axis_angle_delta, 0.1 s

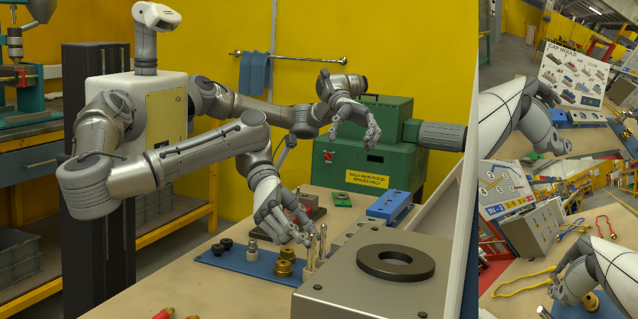R 680 -433 91, 81 -7 -58, -9 -100 0, 15, tips 15 28 134, 17 72 136, 7 47 80, -11 44 72. L 628 53 181, -1 -82 -58, -100 2 0, 71, tips 12 -7 134, 25 -94 136, 7 -95 135, -11 -95 131. Base. Camera 963 -1408 484, -39 89 -24, 91 41 3

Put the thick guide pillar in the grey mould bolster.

right position: 0.0 0.0 0.1; rotation: 0.92 0.02 0.39 0.1; gripper: 1.4; thumb: 0.0 0.1 0.0; index: -0.1 -0.1 0.0; middle: 0.0 0.0 -0.1; ring: 0.0 0.0 0.0
left position: 0.0 0.0 0.0; gripper: 7.1; thumb: 0.0 0.0 0.0; index: 0.0 0.0 0.0; middle: 0.0 0.0 0.0; ring: 0.0 0.0 0.0
base: 0.0 0.0 0.0
